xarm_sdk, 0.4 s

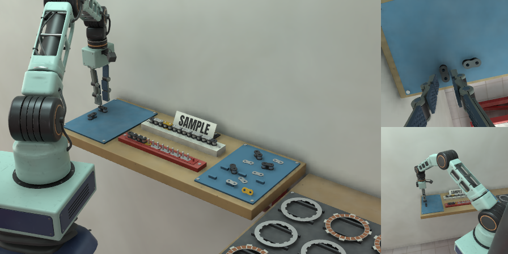R 645 105 940, -1 -1 -100, -94 34 0, 26. Base. Camera -1154 -693 1846, 85 23 -47, 26 -97 0
arm.set_servo_cartesian([644.9, 104.6, 940.1, 179.9, -0.5, -110.1])
arm.set_gripper_position(159)
base.move(0.0, 0.0, 0.0)

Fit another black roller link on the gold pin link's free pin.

arm.set_servo_cartesian([645.3, 104.7, 935.6, 180.1, -0.2, -110.2])
base.move(0.0, 0.1, 0.0)
